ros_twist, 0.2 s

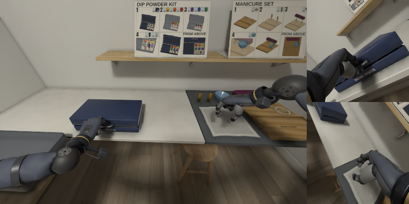R 466 -354 152, 0 0 -100, 88 48 0, 30, tips 15 24 124, 24 69 126, 7 69 126, -10 40 66, -21 39 59. L 521 216 72, 64 -6 -77, -76 9 -64, 0, tips 15 -38 124, 21 -53 126, 5 -53 124, -13 -54 121, -28 -51 109. Base. Head -4 36. Camera 137 -6 496, 80 -6 -59, -7 -100 0

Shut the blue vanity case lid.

right_twist: {linear: {x: 0.000, y: 0.000, z: 0.000}, angular: {x: 0.00, y: 0.00, z: 0.00}}
right_gripper: {position: 0.030}
right_thumb: {thumb_x: 0.000, thumb_y: 0.000, thumb_z: 0.000}
right_index: {index_x: 0.000, index_y: 0.000, index_z: 0.000}
right_middle: {middle_x: 0.000, middle_y: 0.000, middle_z: 0.000}
right_ring: {ring_x: 0.000, ring_y: 0.000, ring_z: 0.000}
right_little: {little_x: 0.000, little_y: 0.000, little_z: 0.000}
left_twist: {linear: {x: 0.000, y: 0.000, z: 0.000}, angular: {x: 0.00, y: 0.00, z: 0.00}}
left_gripper: {position: 0.005}
left_thumb: {thumb_x: 0.000, thumb_y: 0.016, thumb_z: 0.001}
left_index: {index_x: 0.001, index_y: -0.014, index_z: 0.001}
left_middle: {middle_x: 0.000, middle_y: -0.018, middle_z: 0.001}
left_ring: {ring_x: 0.000, ring_y: -0.017, ring_z: 0.001}
left_little: {little_x: 0.000, little_y: -0.013, little_z: 0.000}
cmd_vel: {linear: {x: 0.000, y: 0.000}, angular: {z: 0.00}}
head: {pan: 0.00, tilt: 0.00}
